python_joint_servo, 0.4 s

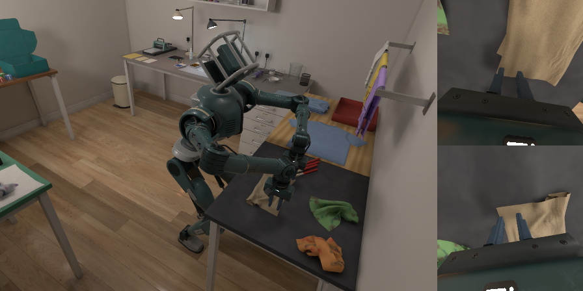R joints 110 47 -121 106 -81 71 144, 449 -225 791, 0 0 -100, -100 1 0, 26. L joints 93 14 -99 90 93 -82 -15, 446 2 791, -1 0 -100, -100 1 1, 26. Torso joints 250. Base. Camera 576 -1010 1592, -39 73 -57, 86 50 6
right.servo_j([1.921, 0.819, -2.109, 1.850, -1.412, 1.241, 2.518])
right.gripper.move(0.026)
left.servo_j([1.626, 0.244, -1.721, 1.575, 1.630, -1.437, -0.258])
left.gripper.move(0.026)
torso.move(0.250)
base.move(0.000, 0.000, 0.000)

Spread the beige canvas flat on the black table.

right.servo_j([1.886, 0.805, -2.117, 1.830, -1.437, 1.209, 2.519])
left.servo_j([1.598, 0.237, -1.734, 1.554, 1.602, -1.414, -0.268])
